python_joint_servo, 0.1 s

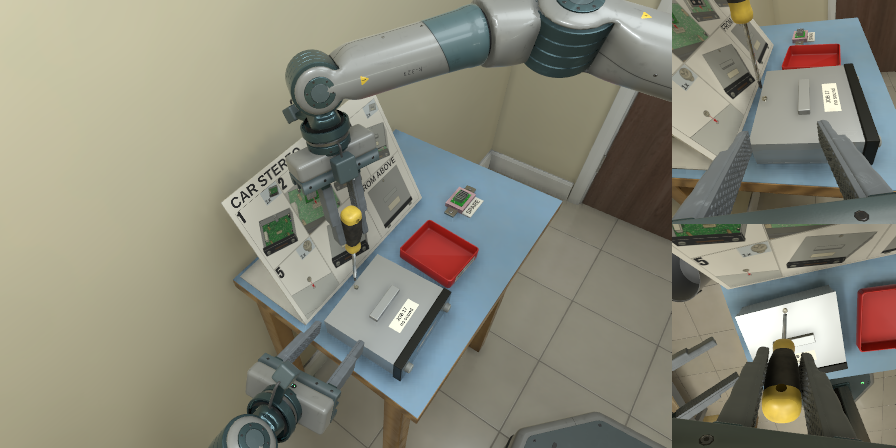R joints 98 1 -103 52 -63 89 74, 689 38 225, -22 8 -97, -42 -91 2, 32. L joints 34 37 -28 87 102 -73 115, 639 169 103, 10 -88 -47, -99 -11 0, 70. Torso joints 712. Base. Camera 406 423 815, 40 -50 -77, -82 -56 -7
right.servo_j([1.715, 0.026, -1.802, 0.912, -1.101, 1.562, 1.287])
right.gripper.move(0.032)
left.servo_j([0.591, 0.654, -0.486, 1.524, 1.773, -1.281, 2.003])
left.gripper.move(0.070)
torso.move(0.712)
base.move(0.000, 0.000, 0.000)

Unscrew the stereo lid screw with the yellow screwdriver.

right.servo_j([1.759, 0.142, -1.849, 1.127, -1.062, 1.351, 1.938])
right.gripper.move(0.023)
left.servo_j([0.591, 0.654, -0.486, 1.523, 1.773, -1.280, 2.002])
